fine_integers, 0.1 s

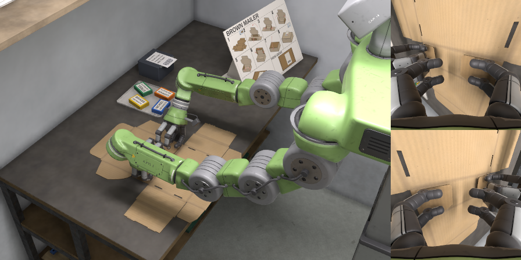R 646 -51 30, -1 59 -81, 0 81 59, 44, tips 18 -30 130, 18 31 130, -18 31 130, -18 -31 130. L 646 38 31, 0 -59 -81, 0 81 -59, 45, tips 18 31 131, 18 -30 131, -18 -30 131, -18 32 131. Base. Camera -61 969 1202, 38 -65 -66, -86 -50 0
64605,-5101,2989,60,-29824,-9701,4430,1843,-2976,12985,1842,3054,13046,-1842,3053,13046,-1842,-3111,13036,64573,3839,3098,-18,29844,-9678,4524,1844,3084,13086,1842,-3041,13057,-1842,-3042,13057,-1842,3203,13070,0,0,0

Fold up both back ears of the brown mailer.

64543,-5346,3454,62,-29867,-9648,4587,1842,-3059,13022,1842,3048,13013,-1842,3048,13013,-1842,-3191,13048,64515,4139,3551,-65,29901,-9616,4590,1843,3161,13095,1842,-3071,13066,-1842,-3073,13066,-1842,3162,13068,-16,-9,0
